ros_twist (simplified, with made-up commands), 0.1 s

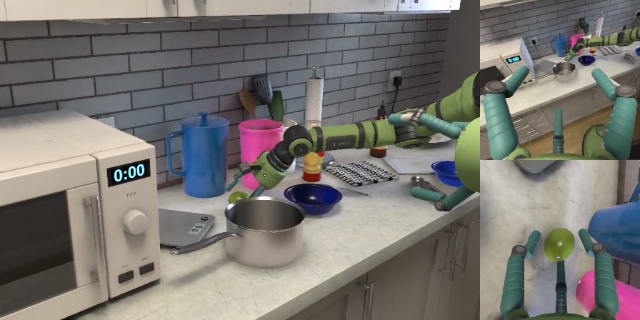R 546 -542 28, 60 -24 -76, 71 -29 64, 69. L 374 95 367, 32 -93 -18, -87 -36 32, 102. Camera 648 662 545, -8 -94 -32, -100 8 1

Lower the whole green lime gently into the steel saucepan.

right_twist: {linear: {x: 0.000, y: 0.000, z: 0.000}, angular: {x: 0.00, y: 0.00, z: 0.00}}
right_gripper: {position: 0.069}
left_twist: {linear: {x: 0.000, y: 0.000, z: 0.000}, angular: {x: 0.00, y: 0.00, z: 0.00}}
left_gripper: {position: 0.102}
